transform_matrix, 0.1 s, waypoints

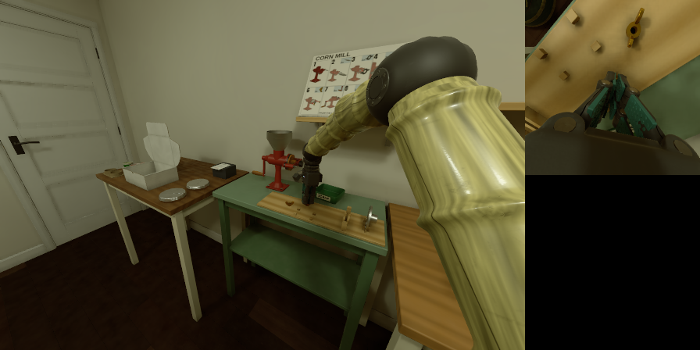R 876 -146 889, 0 0 -100, 99 14 0, 3. Camera 142 7 1286, 93 7 -36, 8 -100 0
matrix: -0.137 0.991 0.004 0.876 0.991 0.137 0.002 -0.146 0.002 0.005 -1.000 0.889; gripper: 0.003

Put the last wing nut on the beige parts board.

matrix: -0.139 0.990 0.003 0.876 0.990 0.139 0.008 -0.144 0.007 0.004 -1.000 0.884; gripper: 0.019
